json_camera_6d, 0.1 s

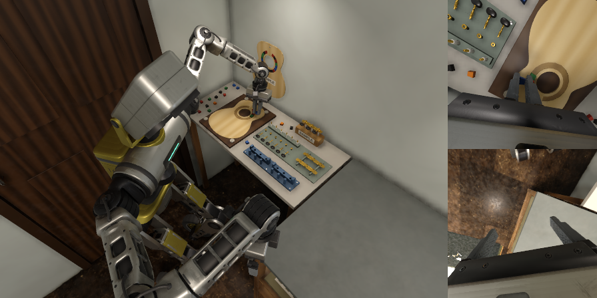R 93 266 723, 8 65 76, 31 -74 60, 110. L 160 -183 1324, -2 77 64, -85 -35 39, 13. Base. Camera 950, -8 -65 -76
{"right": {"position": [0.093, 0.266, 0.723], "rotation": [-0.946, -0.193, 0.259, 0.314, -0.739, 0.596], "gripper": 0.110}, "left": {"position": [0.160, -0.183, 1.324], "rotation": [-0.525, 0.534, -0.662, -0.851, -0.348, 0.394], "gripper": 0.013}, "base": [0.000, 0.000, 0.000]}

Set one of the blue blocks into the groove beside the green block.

{"right": {"position": [0.094, 0.267, 0.723], "rotation": [-0.946, -0.193, 0.259, 0.314, -0.739, 0.596], "gripper": 0.110}, "left": {"position": [0.138, -0.180, 1.330], "rotation": [-0.751, 0.335, -0.568, -0.653, -0.505, 0.565], "gripper": 0.000}, "base": [0.000, 0.000, 0.000]}
